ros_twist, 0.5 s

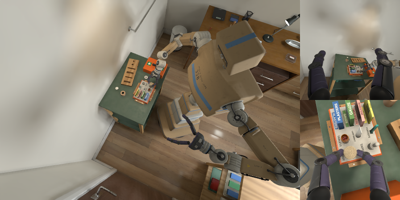R 357 -259 872, 42 33 -85, 62 -79 0, 28, tips 0 -23 146, 0 22 146. L 358 258 1345, 65 -75 -7, -68 -63 37, 126, tips 0 75 146, 0 -74 147. Base. Camera 550 333 2075, -11 -34 -94, -97 22 4

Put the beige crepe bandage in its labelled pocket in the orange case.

right_twist: {linear: {x: 0.000, y: -0.001, z: -0.024}, angular: {x: 0.00, y: 0.00, z: 0.00}}
right_gripper: {position: 0.014}
right_thumb: {thumb_x: 0.000, thumb_y: 0.000, thumb_z: 0.000}
right_index: {index_x: 0.000, index_y: 0.000, index_z: 0.000}
left_twist: {linear: {x: 0.000, y: 0.000, z: 0.000}, angular: {x: 0.00, y: 0.00, z: 0.00}}
left_gripper: {position: 0.126}
left_thumb: {thumb_x: 0.000, thumb_y: 0.000, thumb_z: 0.000}
left_index: {index_x: 0.000, index_y: 0.000, index_z: 0.000}
cmd_vel: {linear: {x: 0.000, y: 0.000}, angular: {z: 0.000}}
